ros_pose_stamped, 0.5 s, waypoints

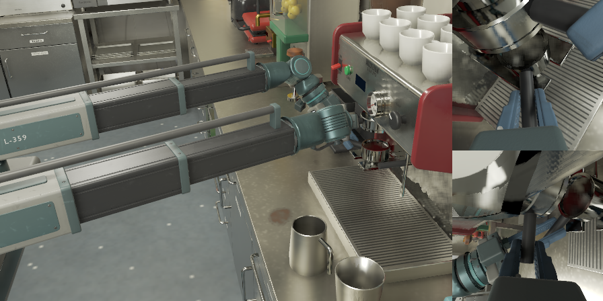R 894 253 257, 43 80 -41, 0 -46 -89, 15. L 935 304 173, 53 -38 -76, -75 -63 -21, 17. Camera 479 -788 786, 10 87 -48, 99 -14 -6
right_pose: {position: {x: 0.8939, y: 0.2529, z: 0.2566}, orientation: {x: -0.832, y: 0.117, z: -0.189, w: 0.508}}
right_gripper: {position: 0.0153}
left_pose: {position: {x: 0.9349, y: 0.3037, z: 0.1731}, orientation: {x: 0.835, y: -0.429, z: 0.342, w: 0.049}}
left_gripper: {position: 0.0173}

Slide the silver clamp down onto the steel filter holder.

right_pose: {position: {x: 0.8944, y: 0.2538, z: 0.2182}, orientation: {x: -0.884, y: 0.087, z: -0.178, w: 0.423}}
right_gripper: {position: 0.0000}
left_pose: {position: {x: 0.9345, y: 0.3034, z: 0.1739}, orientation: {x: 0.835, y: -0.429, z: 0.342, w: 0.049}}
left_gripper: {position: 0.0004}
